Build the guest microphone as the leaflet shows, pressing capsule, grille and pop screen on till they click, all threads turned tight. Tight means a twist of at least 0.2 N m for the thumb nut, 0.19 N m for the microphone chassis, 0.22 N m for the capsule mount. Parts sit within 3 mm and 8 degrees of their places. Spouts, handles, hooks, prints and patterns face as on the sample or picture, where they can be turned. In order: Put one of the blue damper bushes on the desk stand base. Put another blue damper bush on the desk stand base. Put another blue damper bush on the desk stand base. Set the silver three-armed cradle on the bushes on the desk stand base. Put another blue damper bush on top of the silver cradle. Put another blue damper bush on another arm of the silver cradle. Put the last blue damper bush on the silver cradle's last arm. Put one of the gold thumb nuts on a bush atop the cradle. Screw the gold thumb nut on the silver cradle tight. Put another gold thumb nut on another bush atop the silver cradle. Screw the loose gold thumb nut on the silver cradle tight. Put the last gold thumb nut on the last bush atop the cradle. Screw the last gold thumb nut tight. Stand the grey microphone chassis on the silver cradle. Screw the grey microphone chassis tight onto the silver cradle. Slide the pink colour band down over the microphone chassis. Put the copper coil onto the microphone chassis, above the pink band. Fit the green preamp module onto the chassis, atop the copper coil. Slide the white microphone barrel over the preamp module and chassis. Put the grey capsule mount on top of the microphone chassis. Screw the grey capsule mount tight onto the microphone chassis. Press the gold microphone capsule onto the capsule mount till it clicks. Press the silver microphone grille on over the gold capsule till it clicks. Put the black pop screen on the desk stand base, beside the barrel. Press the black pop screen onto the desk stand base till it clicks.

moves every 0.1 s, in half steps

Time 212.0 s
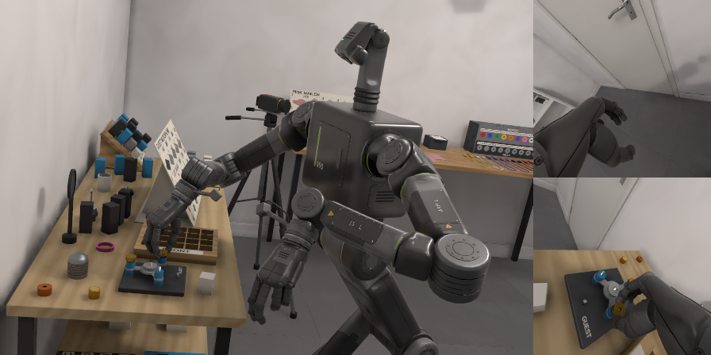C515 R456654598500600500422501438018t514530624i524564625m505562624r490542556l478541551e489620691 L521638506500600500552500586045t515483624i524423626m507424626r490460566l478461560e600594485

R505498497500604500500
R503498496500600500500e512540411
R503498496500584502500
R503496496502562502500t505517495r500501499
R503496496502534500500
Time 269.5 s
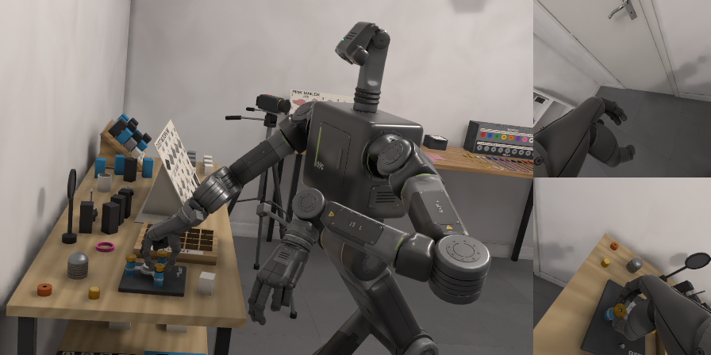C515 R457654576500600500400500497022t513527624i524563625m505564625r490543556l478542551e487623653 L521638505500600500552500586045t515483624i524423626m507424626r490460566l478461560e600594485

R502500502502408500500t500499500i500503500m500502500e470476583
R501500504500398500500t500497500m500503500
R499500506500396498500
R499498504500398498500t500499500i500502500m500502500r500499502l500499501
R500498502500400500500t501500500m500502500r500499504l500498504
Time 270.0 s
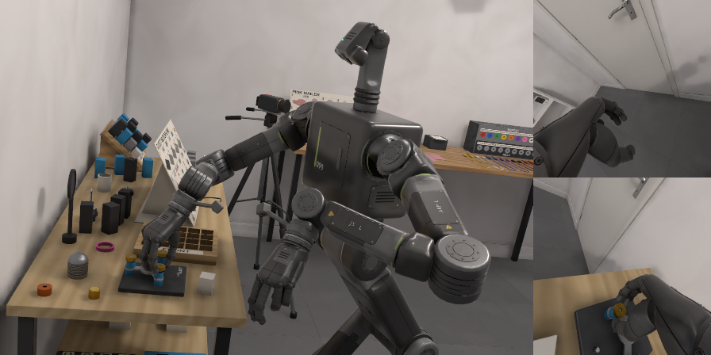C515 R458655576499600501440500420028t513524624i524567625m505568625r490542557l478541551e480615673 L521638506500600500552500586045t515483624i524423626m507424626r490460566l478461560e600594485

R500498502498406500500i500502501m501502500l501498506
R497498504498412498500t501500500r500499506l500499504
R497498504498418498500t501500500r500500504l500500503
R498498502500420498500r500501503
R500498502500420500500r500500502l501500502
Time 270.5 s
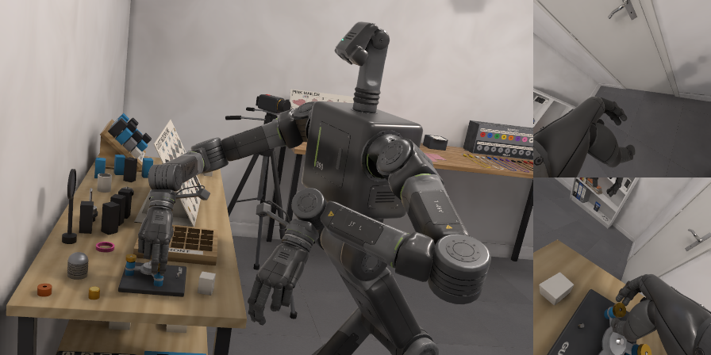C515 R457655576500600501512501401030t515525624i524569626m506569625r490542563l478540557e475606675 L521638506500600500552500586045t515483624i524423626m507424626r490460566l478461560e600594485

R500498500500416500500
R500498502500408500500
R500498500500402500500r500499501l500499501
R500498500498400500500
R502498502500400500500r500499501
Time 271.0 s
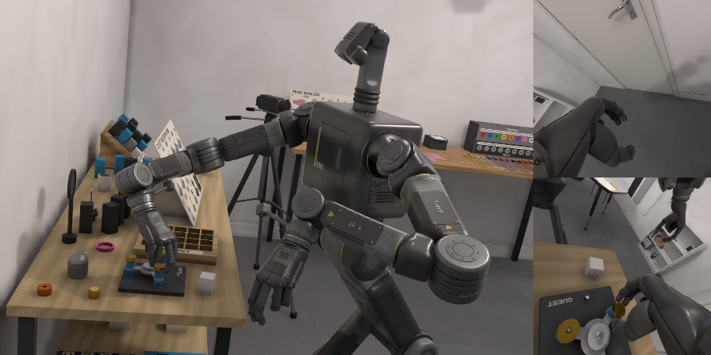C515 R457655576500600500576500435030t515525624i524569626m506569625r490540565l478539559e473602656 L521638506500600500552500586045t515483624i524423626m507424626r490460566l478461560e600594485

R502496502500416500500
R502496502500438500500
R499498504500468500500
hold
hold
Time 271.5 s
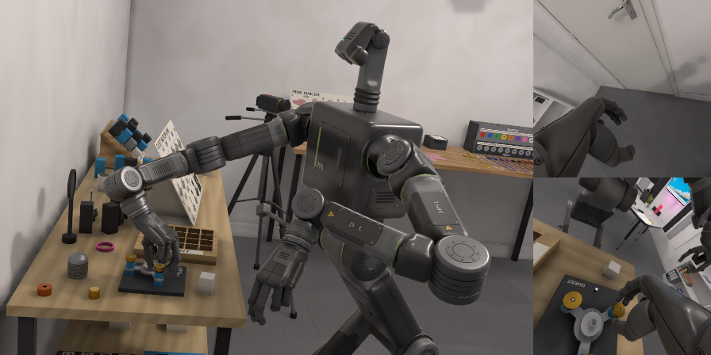C515 R457654576501600499597499476030t515525624i524569626m506569625r490540566l478539559e474598641 L521638506500600500552500586045t515483624i524423626m507424626r490460566l478461560e600594485

hold
R502498502500494500500t500502500i500496500m500497500
R502498502500488500500t500505500i500494500m500495500
Ri500494500m500495500
R500498500500496502500t500504500i499496500m500495500
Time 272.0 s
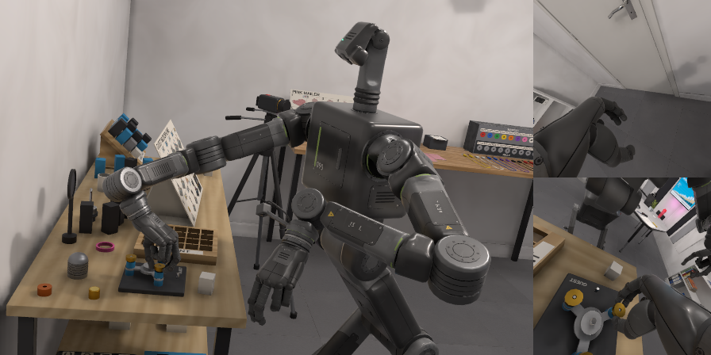C515 R457655576501600500598499481022t515528624i524564626m506565625r490540566l478539559e474597639 L521638505500600500552500586045t515483624i524423626m507424626r490460566l478461560e600594485

R500498502t500502499i499497499m500499499
R500498502500504500500t501508498i499494498m500497498r500500498l501500499
R500498502500522500500t501515496i498491497m500494497r500500497l501501497e493502523
R500498502500544500500t502518495i498489497m500492497r500500497
R500498502500572500500t502518494i498489496r500500497l501500497
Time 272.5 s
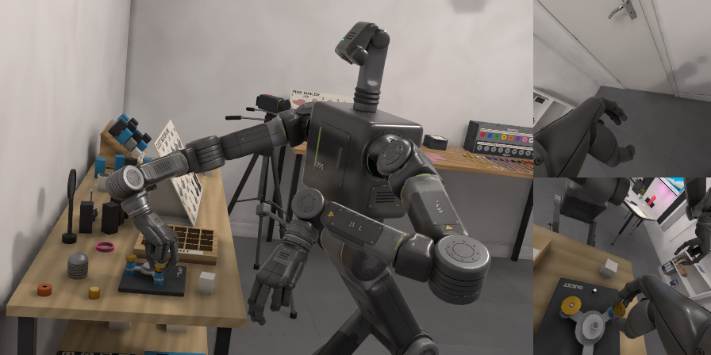C515 R457655576500600500592500461018t515530624i524563626m507563625r490540563l479540556e473598645 L521638505500600500552500586045t515483624i524423626m507424626r490460566l478461560e600594485

R500498502500592500500t502518494i498488496m499491497r500500497l500500498
R502498502498602502500t501515496i498489497m499493498r500500497l500500498e499528611
R502498502498604502500t501512497i498491498m500494499r500500497l500501498
R502498502498598500500t501513496i498490497m500495498r500501497l500501498
R500498502498592498500l500501498
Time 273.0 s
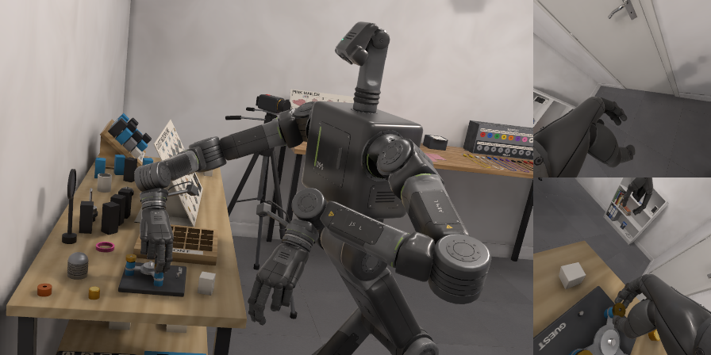C515 R457655576499600500529501404018t514530624i524563626m506563625r490541558l479541553e473604670 L521638506500600500552500586045t515483624i524423626m507424626r490460566l478461560e600594485

R500498500498584498500t502514496i498491497l500501498
R500498500500582500500t503513496r499501499
R500498502500580500500l500501499
R500498502500582500500t503514496r500501499
R500498502500590500500t503513496r500501499
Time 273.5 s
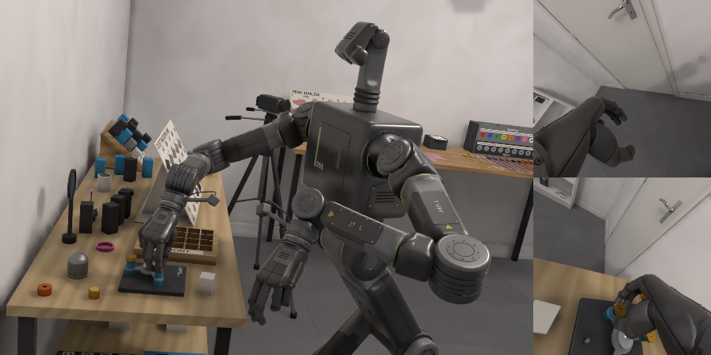C515 R458655576500600501458501409018t514530624i524562626m506563625r490542556l478542551e476608677 L521638506500600500552500586045t515483624i524423626m507424626r490460566l478461560e600594485

R502498500500598500500t503514496r500501499
R500498500500604500500t503516495i498490497m500494498r500501499
R500498500500608500500t503518494m500493497
R500498500500608502500t503519494i498489496m500492497e524534412
R500498500502604502500t504519494
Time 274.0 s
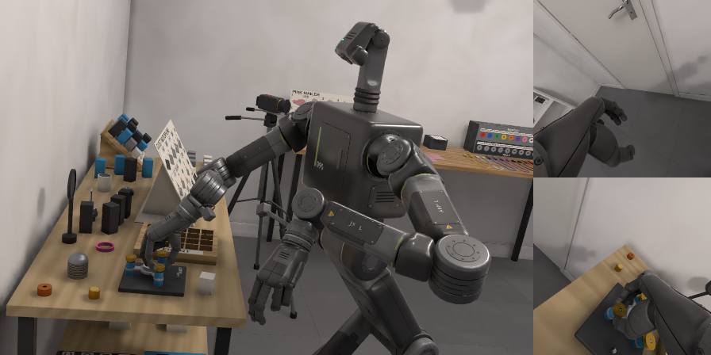C515 R458655576500600499402500479018t513530624i524562625m506563625r490543556l478542551e482619663 L521638506500600500552500586045t515483624i524423626m507424626r490460566l478461560e600594485

R500498500502586500500
R500498500502564500500
R502498502502536500500
hold
hold
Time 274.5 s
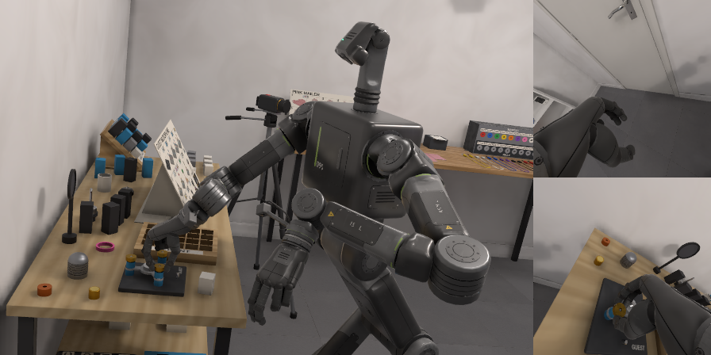C515 R458655576499600500402499518018t514530624i524562625m506563625r490543556l478542551e487622650 L521638505500600500552500586045t515483624i524423626m507424626r490460566l478461560e600594485

Rt504513497i498492498m500495499
Rt503510498i499494499m500496499
R500498500500494500500t501503499i500498499m500499499
R500498500500486500500t499500500i500500499m500500499
R500498502498470500500t500499500i500501500m500501500
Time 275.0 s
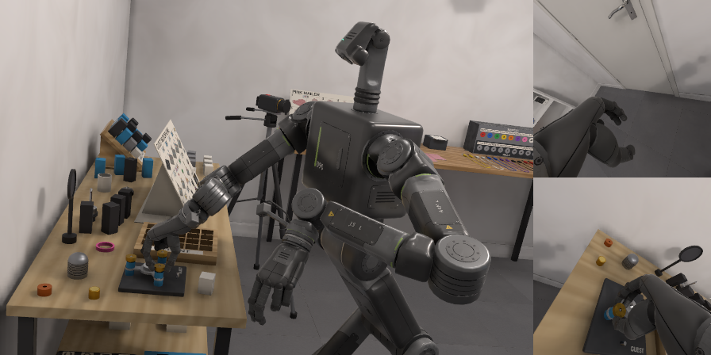C515 R458655576499600501401499511021t513528624i525563625m506564625r490543556l478542551e486622651 L521638506500600500552500586045t515483624i524423626m507424626r490460566l478461560e600594485

R500498502498452498500t500499500i500502500m500502500e482488546
R500500502500428498500t500498500i500502500m500502500
R500500502500406500500t500497500i500504500m500503500
R499498504500396500500t500497499e472464589
R499498504500396500500
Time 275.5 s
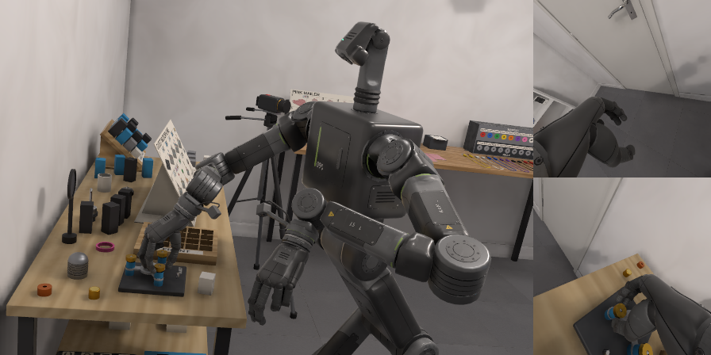C515 R458655576500600501419500441028t514525624i525568626m506568625r490543556l478542551e480616668 L521638506500600500552500586045t515483624i524423626m507424626r490460566l478461560e600594485

R499498504498396500500t501500500i499502500r500499502l500500502
R500498502498400500500m500501500r500498506l501498505
R497496504498408500500t501500501r500499504l501497505
R498498502498414498500r500499507l501498504
R498498502498420498500l500500503
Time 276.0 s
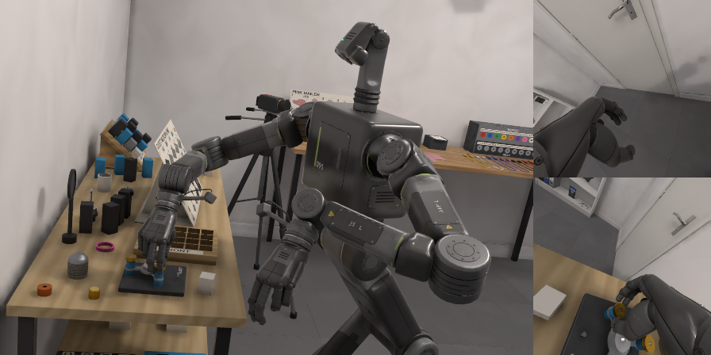C515 R458655576500600501490501401030t515524624i524569626m506569625r490540563l479539557e475606677 L521638506500600500552500586045t515483624i524423626m507424626r490460566l478461560e600594485

R500498502498422500500l500500502
R500498502500418500500r500500502l500500502
R500498502500412500500
R500498500500404500500
R500498500498400500500
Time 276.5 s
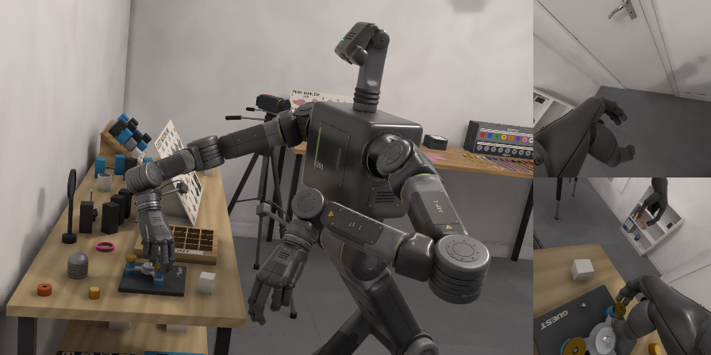C515 R457655576500600500563500422030t515524625i524569626m506569625r490540566l478539559e472602665 L521638506500600500552500586045t515483624i524423626m507424626r490460566l478461560e600594485

R502496500498394500500
R502498502500398500500
R502498502500414500500
R502498502502436500500
R499498504502466502500
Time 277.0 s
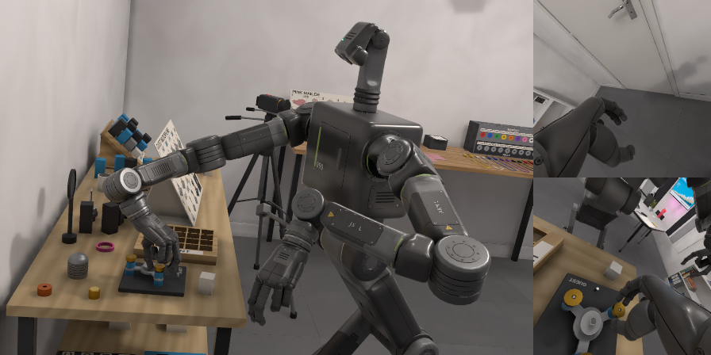C515 R458655576501600500599499484030t515524625i524569626m506569625r490540566l478539559e474597640 L521638505500600500552500586045t515483624i524423626m507424626r490460566l478461560e600594485

hold
hold
R501498504500500500500
R502498502t500503500i500497500m501497500
R502500500500494500500t500506500i500494500m501495500
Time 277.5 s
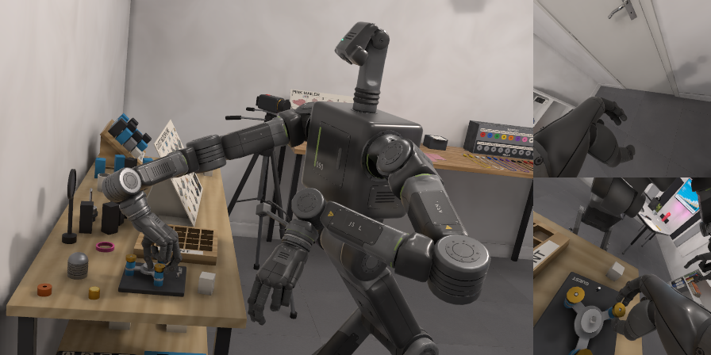C515 R457655576500600500599500486027t515526625i524568626m506567625r490540566l478539559e474596638 L521638506500600500552500586045t515483624i524423626m507424626r490460566l478461560e600594485

R502500500500490500500i500494500m500495500
R502498502500492500500t500505500i500495500m500495500
Rt500504499i499497499m500499499
Rt501512496i499494498m500496498r500500498l500500498
R499498504500502502500t502518494i499492497m499494497r500500497l501500497
R500498502500520502500t501514496i499493498m500495498r500500497e491500525
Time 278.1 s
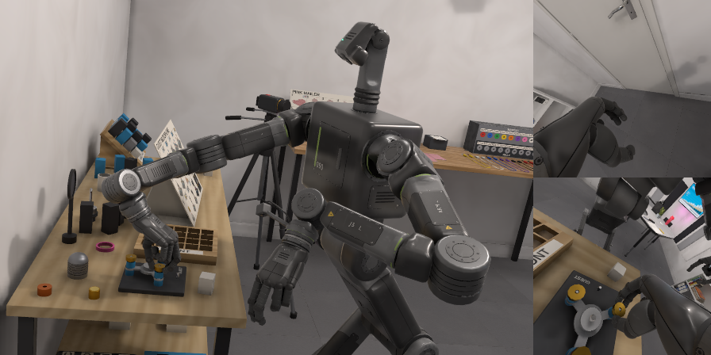C515 R457655576500600500600500491019t515530624i524564626m506564625r490540564l479539557e475595636 L521638505500600500552500586045t515483624i524423626m507424626r490460566l478461560e600594485

R502498502500544500500i499492498m500494498r500500497l501501498
R502498502498574500500r500500497l501500498
R502498502498596500500r500500497l500500498
R499498504498606500500t503515496i498492498r500500497l500500498e494528618
R502498502500608500500t503517495i498491497m500493498r500500497l500500498
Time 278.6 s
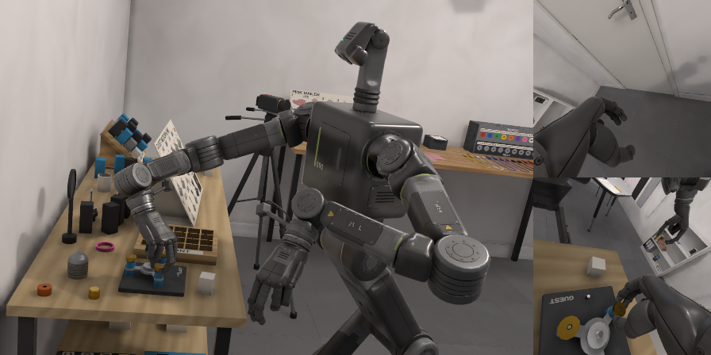C515 R457655576500600500573500431018t514530624i525564626m506563625r490540560l479540554e472601658 L521638506500600500552500586045t515483624i524423626m507424626r490460566l478461560e600594485

R502498502500602500500t504518494i498489496m499492497l500501498
R502498502498596500500t504519494r500501498l500501498
R502498500498588500500t503516495i498491497m500493497
R502496500498584500500t503514496i498492498m500495498r499501499l500501499
R502496500498580500500t503516495i498491498m500494498r499501499
